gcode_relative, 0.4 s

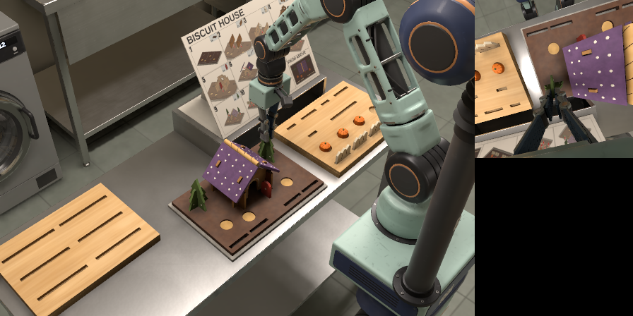R 503 -83 114, 0 0 -100, 2 100 0, 7. Base. Camera -288 825 1196, 50 -51 -70, -71 -71 0

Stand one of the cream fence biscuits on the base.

G91 G1 X0.1 Y0.0 Z-0.3 A0.0 B0.0 C0.0 S17.1
